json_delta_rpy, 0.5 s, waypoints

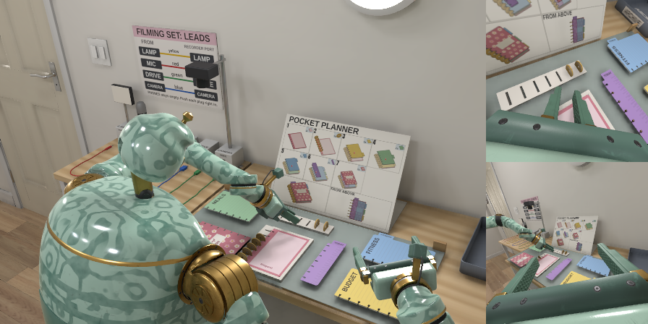R 412 -394 1084, 67 74 -7, 74 -66 12, 110. L 604 20 874, 62 -32 -72, -46 -89 0, 22. Base. Camera -329 -786 1739, 60 64 -48, 71 -71 -7

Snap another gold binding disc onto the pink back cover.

{"right": {"position": {"x": -0.1, "y": 0.0, "z": -0.1}, "rotation": {"roll": 0.0, "pitch": -0.1, "yaw": 0.0}}, "left": {"position": {"x": 55.8, "y": -32.8, "z": -5.3}, "rotation": {"roll": 1.1, "pitch": 2.1, "yaw": 33.3}}}
